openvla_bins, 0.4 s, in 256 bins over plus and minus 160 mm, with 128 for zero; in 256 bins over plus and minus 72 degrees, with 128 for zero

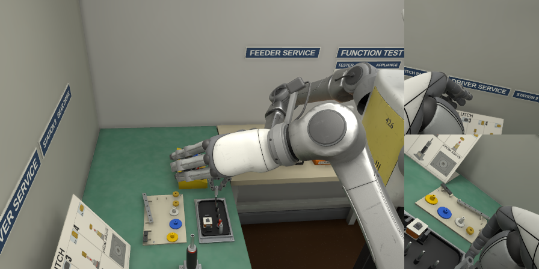R 54 197 1267, -11 83 55, -99 -4 -15, 2, tips 16 37 134, 17 61 136, 7 48 68, -11 47 60. L 11 36 625, -35 17 92, 91 -18 38, 104, tips 9 10 133, 25 -112 135, 7 -113 135, -11 -113 131. Camera 1776, 4 -82 -56

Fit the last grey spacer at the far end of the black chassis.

128 134 131 127 128 128 1 128 128 128 128 128 128 128 128 128 128 128 128 128 128 128 128 128 128 255 128 128 128 128 128 128 128 128 128 128 128 128
